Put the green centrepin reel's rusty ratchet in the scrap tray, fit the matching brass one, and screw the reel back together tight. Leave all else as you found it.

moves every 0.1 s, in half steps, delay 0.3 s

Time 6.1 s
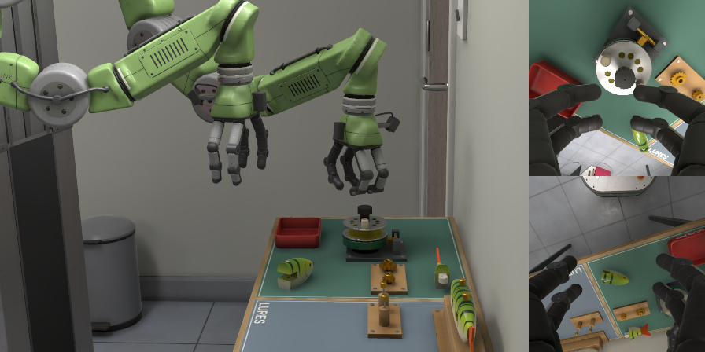C515 R487593610500600500540500592085t518449647i518551647m482551647r482449647e414557603 L538612629493600497539500408030t518523631i518477630m482477630r482523630e478572667

hold
hold
L498498502
hold
R498498502 L498496502
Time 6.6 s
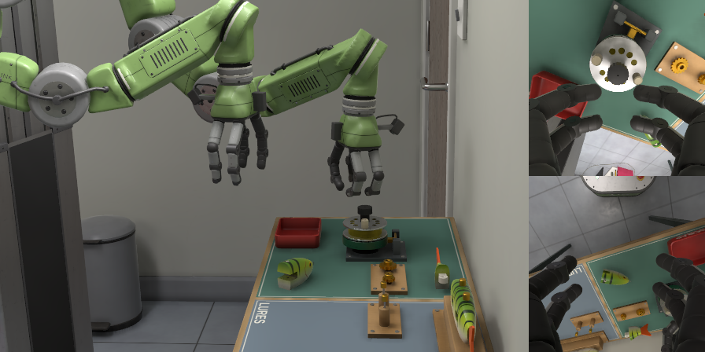C515 R487593610500600500540500592085t518449647i518551647m482551647r482449647e414557603 L538612628493600498532500405030t518523631i518477630m482477630r482523630e478571667

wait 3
L498506500
L498514500
L498526500
L500534500
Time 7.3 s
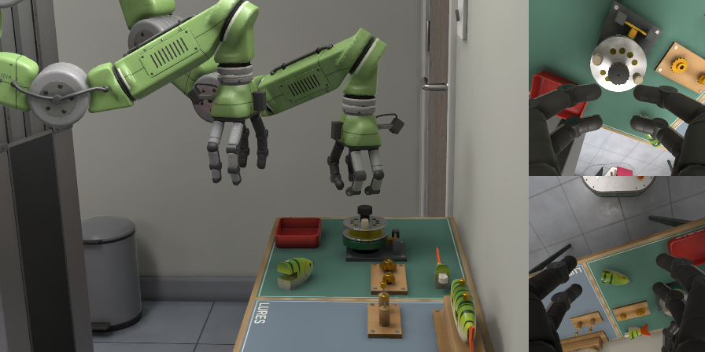C515 R487593610500600500540500592085t518449647i518551647m482551647r482449647e414557603 L538612629493600498532500405030t518523631i518477630m482477630r482523630e478571667

L500536500
L500532500t500495500i500503500m500503500r500497500
L498524500t500493500i500505500m500505500r500495500
L498512500
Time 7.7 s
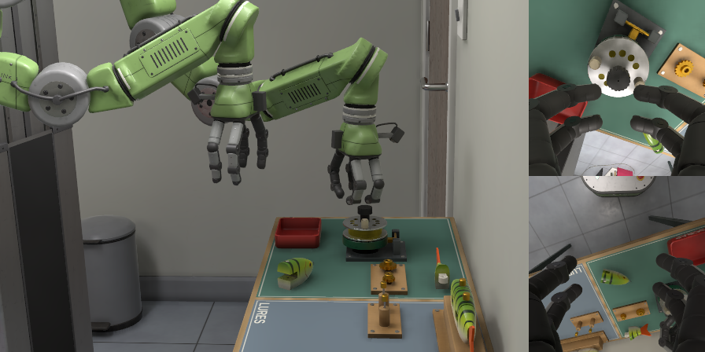C515 R487593610500600500540500592085t518449647i518551647m482551647r482449647e414557603 L538618628493600498532501405030t518523631i518477630m482477630r482523630e477574667

Lt500502500i500500501m500505500r500495500
L496502501m500505500r500495500
Lt500502500m500505500r500495500
Li500500499m500505500r500495500
